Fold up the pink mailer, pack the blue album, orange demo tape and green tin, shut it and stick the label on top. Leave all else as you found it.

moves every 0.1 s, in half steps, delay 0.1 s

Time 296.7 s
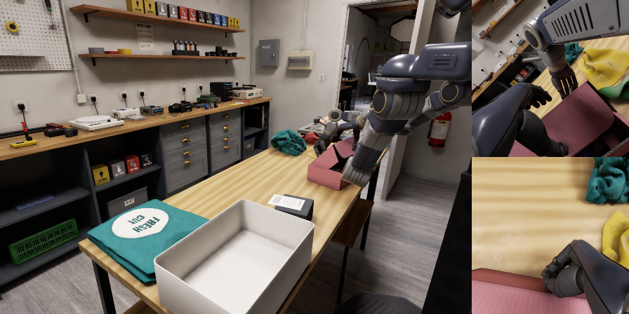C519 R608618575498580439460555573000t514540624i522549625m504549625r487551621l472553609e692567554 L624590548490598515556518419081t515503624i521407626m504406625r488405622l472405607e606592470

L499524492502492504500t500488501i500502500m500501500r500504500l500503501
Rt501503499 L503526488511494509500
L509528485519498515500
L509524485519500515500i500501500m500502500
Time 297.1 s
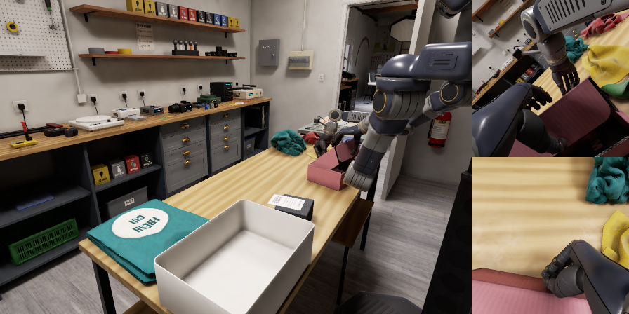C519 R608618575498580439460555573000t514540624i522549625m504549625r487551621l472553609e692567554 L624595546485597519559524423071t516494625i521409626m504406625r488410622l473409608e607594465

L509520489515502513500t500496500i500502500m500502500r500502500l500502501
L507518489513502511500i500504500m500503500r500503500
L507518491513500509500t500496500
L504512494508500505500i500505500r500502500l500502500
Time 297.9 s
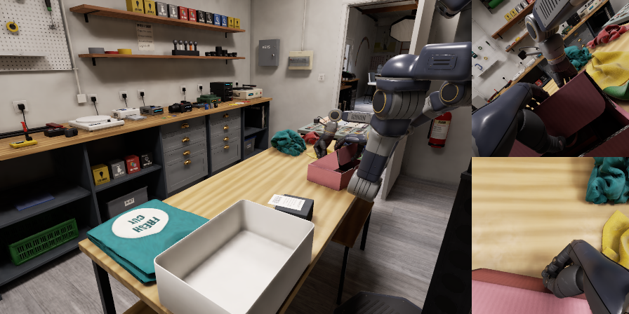C519 R608618575498580439460555573000t514539624i522549625m504549625r487551621l472553609e692567554 L626599544476591532555541427067t515492625i521409625m504409625r488412622l473412609e606598454

L504510494506500506500
L505520490515500511500i500506500
L507526489515502513500t500495500m500502500
L507522489513502511500
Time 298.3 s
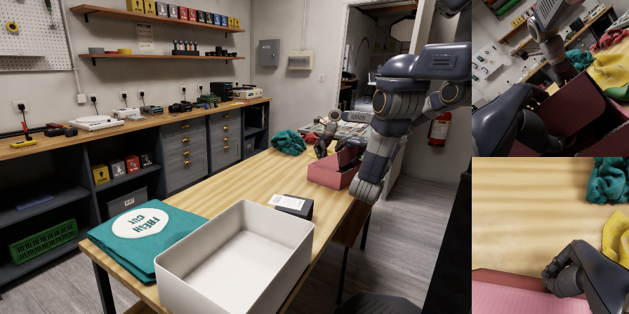C519 R608618575498580439460555573000t514539624i522549625m504549625r487551621l472553609e692567554 L627602543471588539553548430067t515492625i521410626m504410626r488412622l473413609e606599451

L505516490504498502500
L503508492494492494500
L505504492485492489500
L505504490483496485500
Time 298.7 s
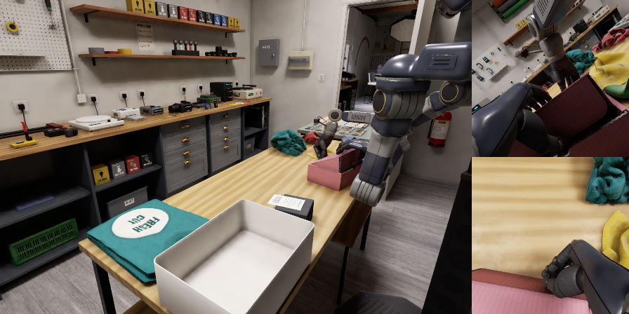C519 R608618575498580439460555573000t514539624i522549625m504549625r487551621l472553609e692567554 L628604542470587538555549432066t515491625i522410625m505410625r488412622l473413609e607599449

L507504489483498485500t501496500
L507504489483500485500i499504501
L507504489485500487500t500498500i500502500m500501500
L507508489485500489500t500501500i500499500m500499500r500499500
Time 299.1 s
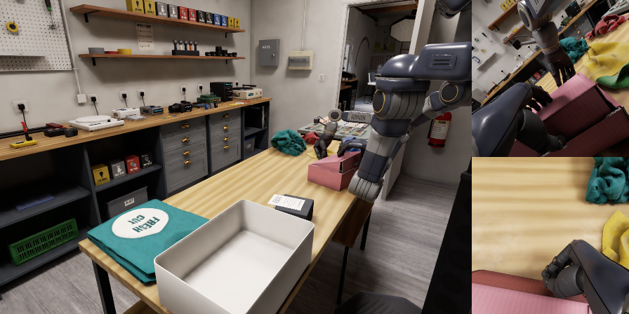C519 R608618575498580439460555573000t514539624i522549625m504549625r487551621l472553609e692567554 L629605540479594526560533427065t516490625i521410626m504409625r488413622l473413609e607598453

L509510489487500489500l500499500
L507510489487500489500i500501500m500502500l500499500
L507508489487500489500t500503500i500501500m500502500r500498500l500499500
L507508491487500489500t500503500i500499500m500501500r500497500l500498500
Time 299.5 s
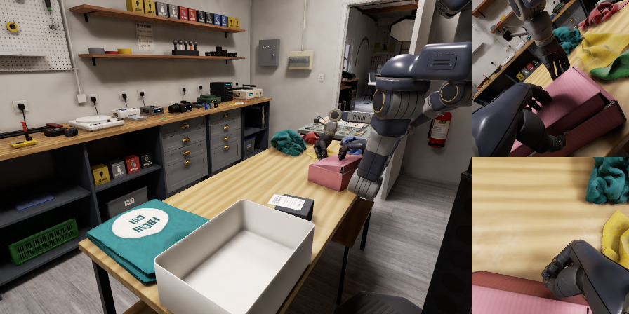C519 R608618575498580439460555573000t514539624i522549625m504549625r487551621l472553609e692567554 L631607538486598516562521425069t515491625i521408625m504406625r488412622l473412609e608598456

L505508492487498489500l500499500
L505508492487498489500m500503500r500499500l500499500
L504510494489500489500
L502512496491500491500i500501500m500505501
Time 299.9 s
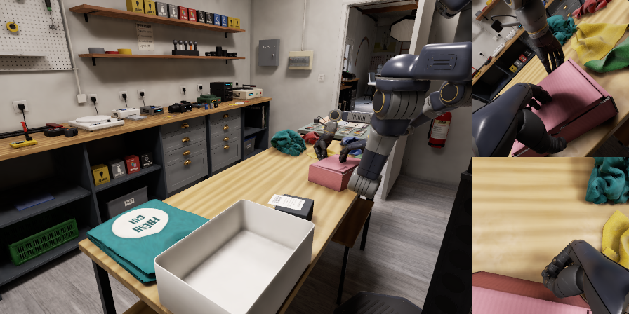C519 R608618575498580439460555573000t514539624i522549625m504549625r487551621l472553609e692567554 L633609536494600507564509424073t515494625i521407625m504403625r488409622l473410609e608597458

L500510498m500505501
Lm501506501
L500502498
hold
L500500498i500504500m500505500r500502500l500502500
L498478494t500492500i500512501m499511500r500510500l500510500
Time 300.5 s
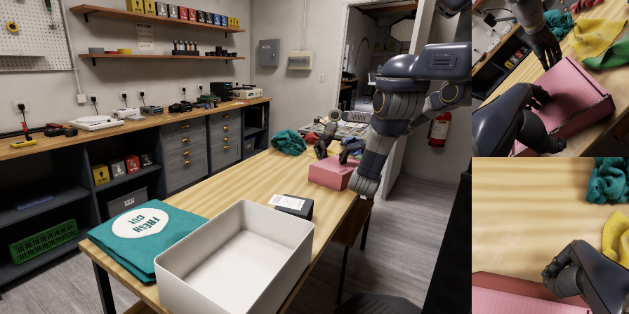C519 R608618575498580439460555573000t514539624i522549625m504549625r487551621l472553609e692567554 L633610536497600504564506424072t515494625i521407625m505405626r488409622l473410609e608597458

L491448491t500491500i500513501m499512500r500511500l500511500
L473440482498498498500t500491500i500512500m499512500r500511500l500511500
L454454471t500491500i500511500m500512500r500512500l500505500
L443466466498496498500t500491500i500506500m500512500r500505500l500505500
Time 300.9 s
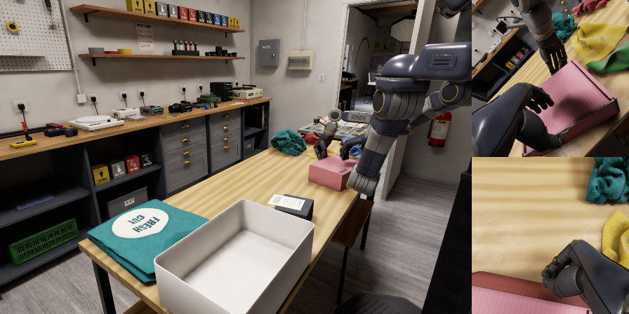C519 R608618575498580439460555573000t514539624i522549625m504549625r487551621l472553609e692567554 L630602534497600503565504424051t515486625i521421626m504418626r488420622l473422609e608596461

L441472462498494498500t500492500i500506500m500506500r500506499l500504500
L441472460498496498500t500496500i500504500m500505500r500504500
L443474462496496498500t500498499i500504499m500502499
Rt500504499 L462482475m500502500
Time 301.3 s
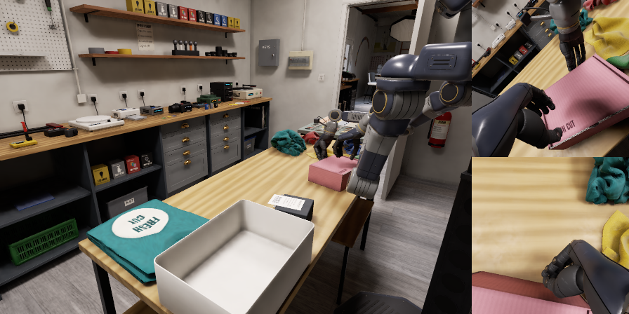C519 R608618575498580439460555573000t514539624i522549625m504549625r487551621l472553609e692567554 L617595526499600502567502426033t515477625i521429626m504429626r488429622l473427609e606597456

L485492489
L498500496500500500500
hold
hold
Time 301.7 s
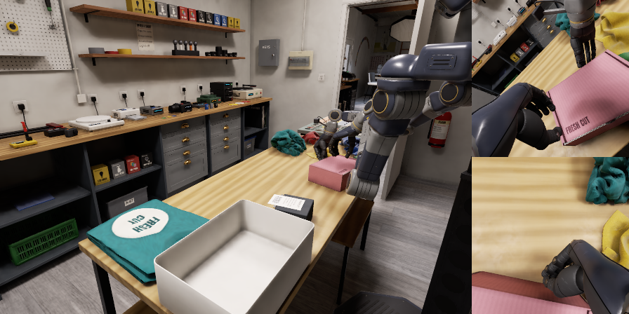C519 R608618575498580439460555573000t514540624i522549625m504549625r487551621l472553609e692567554 L612593523500600500568500426030t516476624i521431625m504431626r488430622l473428609e605598455

L500498500
Ri500501500 L500498504
L499500508498502498500e487494509
L495500512498504498500e481494513
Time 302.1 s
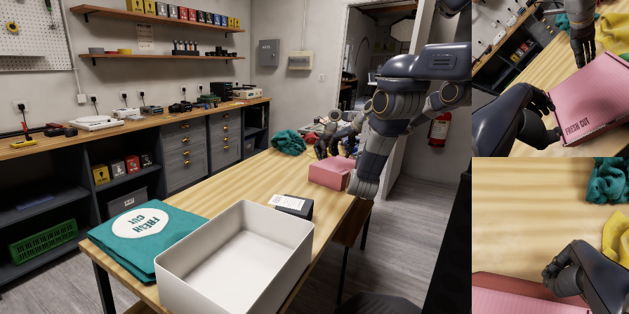C519 R608618575498580439460555573000t514540624i521549625m504549625r487551621l472553609e692567554 L612593524500600500568500426030t516476624i521431625m504431626r488430622l473428609e605597456

L489500517498506498500e479494516
L485500521498508498500e477492518
L482498525496508496500e469488520
L476500526496508496500e464486523
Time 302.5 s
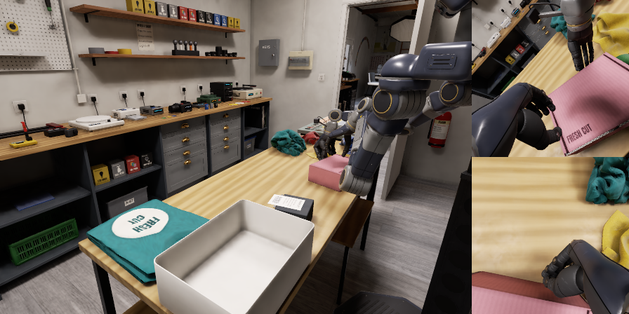C519 R608618575498580439460555573000t514540624i521548625m504549625r487551621l472553609e692567554 L610593529501600497564497423030t516476624i521431625m504431626r488430622l473428609e601596459

L468502524494508496500e455484521
L458504523492508497500e447480518
L447504522492508497500e441476512
L439508514490508497500e434474507
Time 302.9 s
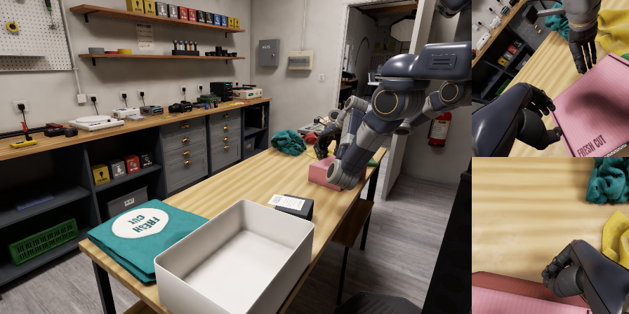C519 R608618575498580439460555573000t514540624i521548625m504549625r487551621l472553609e692567554 L602594534504600491559491420030t516476624i521431625m504431626r488430622l473428609e591592464

L430510507488506495500e428470499
L420512498486502495500e423464492
L411514486483500493500e422462480
L404516473481498491500e422458470
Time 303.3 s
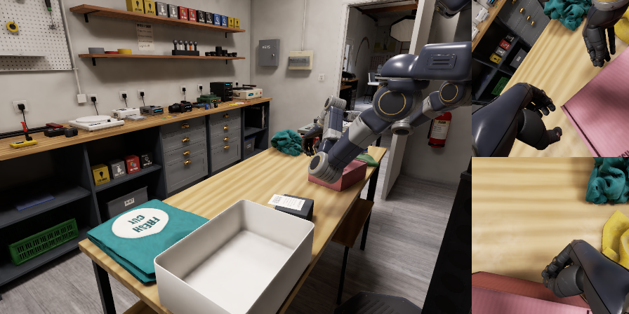C519 R608618575498580439460555573000t514540624i521548625m504549625r487551621l472553609e693567554 L585597536507598480556480419030t516476624i521431625m504431626r488430622l473428609e576586464

L397516459479494489500e423456458
Ri501502500 L394518448481490487500e426454447
L397518435481488487500e431452437
R502498498 L398516421481484485500e441450430
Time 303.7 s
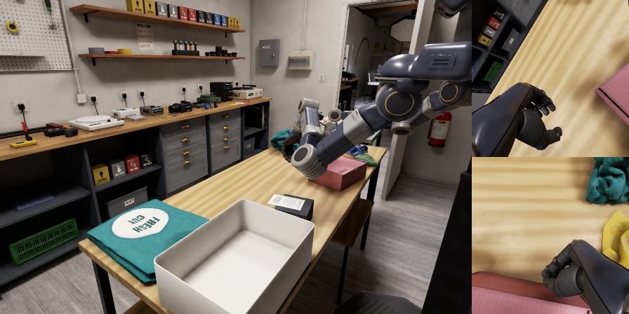C519 R608618575498580439460555573000t514540624i522548625m504549625r487551621l472553609e693567554 L563601526516593466557463427030t516476624i521431625m504431626r488430622l473428609e559576455

Ri500502500 L403512411483480483500e450448425
L411510404485480481500e458450421
L419508402487478481500e468450422
L429506401489476483500e478454423
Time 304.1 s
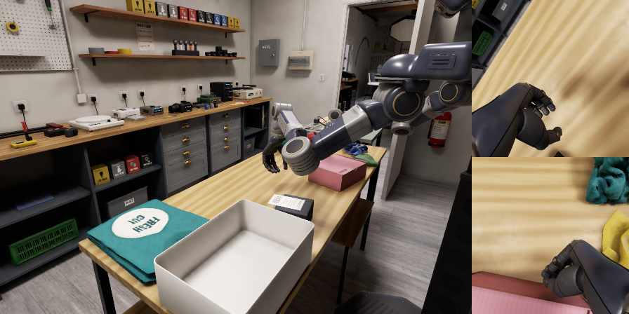C519 R608618575498580439460555573000t514540624i522548625m504549625r487551621l472553609e693567554 L542604506534584458561447441030t515476624i521431625m504431626r488430622l473428609e547565438

L439502402491474485500e485454427
L449500403493474484500e491458432
L457498411495476486500e498462440
L466496422495480488500e500468452
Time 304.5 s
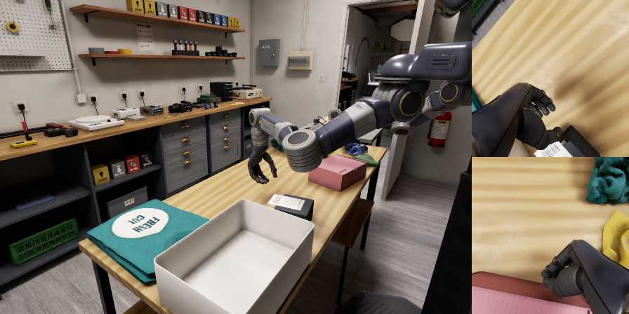C519 R608618575498580439460555573000t514540624i522548625m504549625r487551621l472553609e693567554 L529604485552576461563435457030t515476624i521431625m504431626r488430622l473428609e543556421

L475496434497482490500e503472458
L482496445497484492500e504476466
L489496457498488494500e504482474
L494496472500492496500e503490486
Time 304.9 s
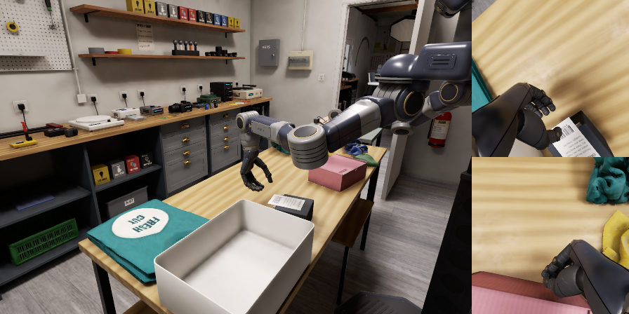C519 R608618575498580439460555573000t514540624i522548625m504549625r487551621l472553609e693567554 L524604472562571467563430467030t515476624i521431625m504431626r488430622l473428609e544549410

L499498488e500494496
L502498496e498496500
Le498502504
hold
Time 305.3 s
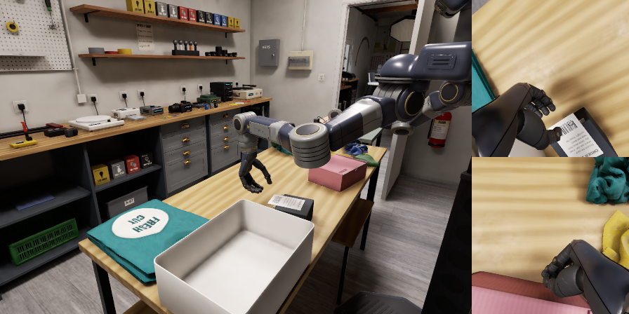C519 R608618575498580439460555573000t514540624i522548625m504549625r487551621l472553609e693567554 L523604469564570469563429469030t515476624i521431625m504431626r488430622l473428609e545548408

hold
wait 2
L506498502
hold
L504498502
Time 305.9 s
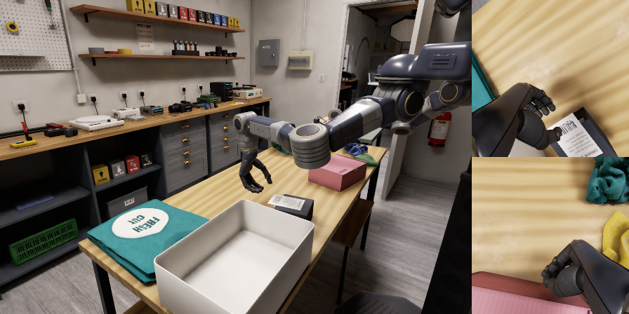C519 R608618575498580439460555573000t514540624i522548625m504549625r487551621l472553609e693567554 L523603470564570469563429469030t515476624i521431625m504431626r488430622l473428609e545548408

hold
hold
L507520489
L513540481500500502500
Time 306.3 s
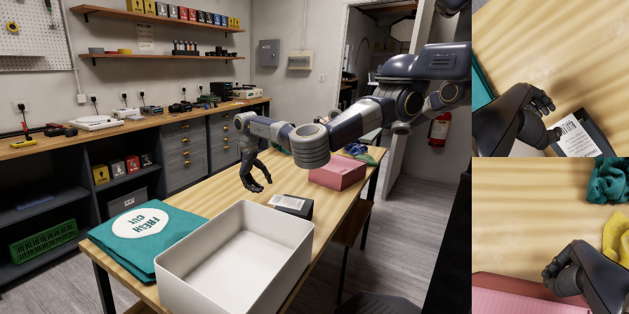C519 R608618575498580439460555573000t514540624i522548625m504549625r487551621l472553609e693567554 L523604470564571469563429469030t515476624i521431625m504431626r488430622l473428609e545548408

L518540479
L525528482
L527516484
L527510486e511504485
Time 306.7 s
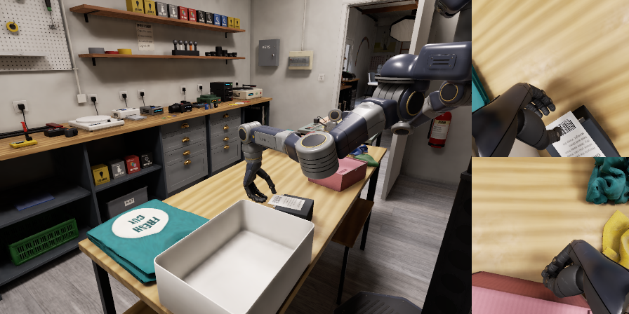C519 R608618575498580439460555573000t514540624i522548625m504549625r487551621l472553609e693567554 L527612465563571469564430469030t515476624i521431625m504431626r488430622l473428609e549553404

L523506488
L519502491
L514500495
hold
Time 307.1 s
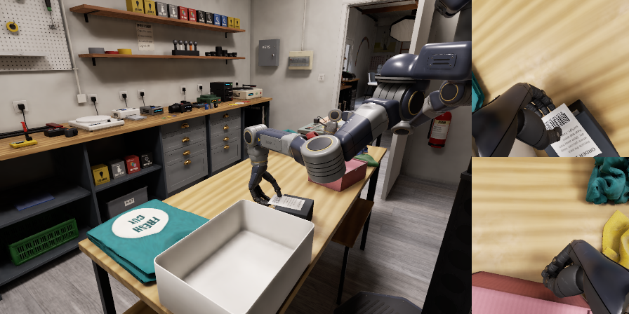C519 R608618575498580439460555573000t514540624i522548625m504549625r487551621l472553609e692567554 L532613463563571469564430469030t515476624i521431625m504431626r488430622l473428609e551554400

hold
Lt500497501i500503501m500505500r500505500l500504500
Lm500506500r500506500
Lt499496500i500504500r500506499l500505500
Lt499494500i500507500m500506500r500506499l500505500
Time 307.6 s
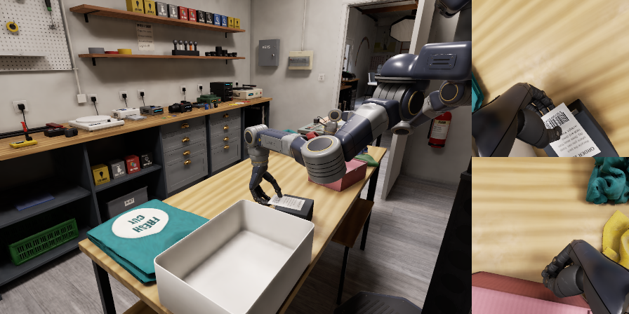C519 R608618575498580439460555573000t514540624i522548625m504549625r487551621l472553609e692567554 L532613463563571469564430469025t516474625i521433626m504434626r488434622l473430609e551554400

Lt500494500m500506500r500506500l499505500
Lt500495500i500506500m500506500l500505500
Lt500494500i500507500m500506500r500505500l500505500
Lt500494500i500507500m500506500r500506500l500506500
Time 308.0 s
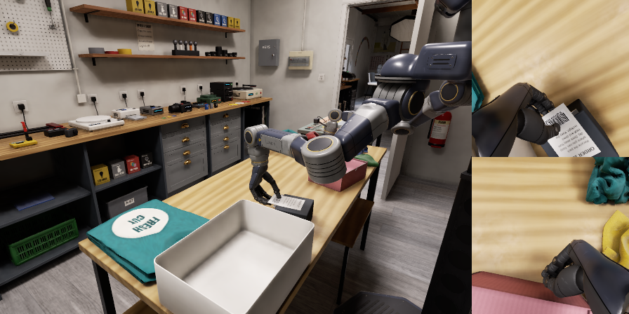C519 R608618575498580439460555573000t514540624i522548625m504549625r487551621l472553609e692567554 L532613463563571469564430469012t515468625i521440626m504441626r488441622l472436609e551554400

Lt500494500i500507500m500506500l500505500
Lt500494499i500505499m500505499r500505500l500506500
Lt500494498i499505498m500501499r500506500l500509500
Lt501491497i499505498m500500499
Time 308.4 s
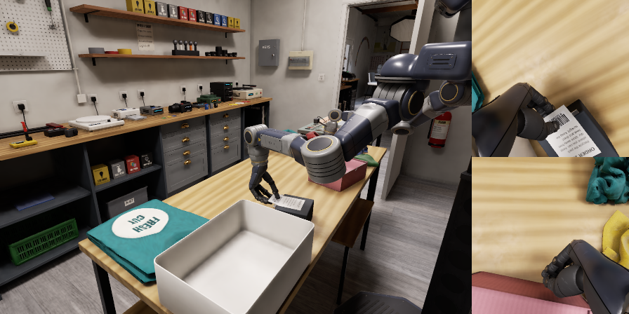C519 R608618575498580439460555573000t514540624i522548625m504549625r487551621l472553609e692567554 L532613463563571469564430469002t515465625i522446627m504448626r488447622l473443609e551554400

Rt501503499 Lt501491497
Lt501491497
Lt501491497i500504498m500501499
Lt501490496i500505498
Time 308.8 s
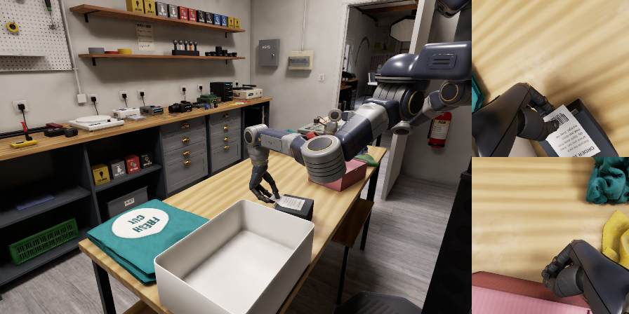C519 R608618575498580439460555573000t514540624i522548625m504549625r487551621l472553609e692567554 L532613463563571469564429469000t515463625i521447626m504448625r488452622l473450609e551554400

Lt501488496i500506498m500503499r500501500l500501500
Lt501487495
L496494502t501486495i499506498
L492488505t501484495
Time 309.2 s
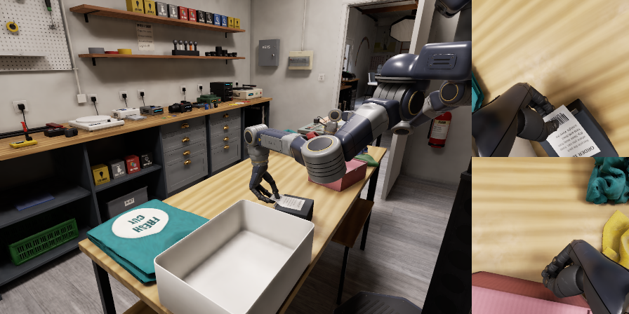C519 R608618575498580439460555573000t514539624i522548625m504549625r487551621l472553609e692567554 L532613463563571469564429469000t515463624i522449625m504449625r488453622l473451609e551554400

L488482507t502484495m501503499
L488478505t502484494i499506497m501504497
L492470503t502484494i499509497m501506497
L494462502t502484494m500507497
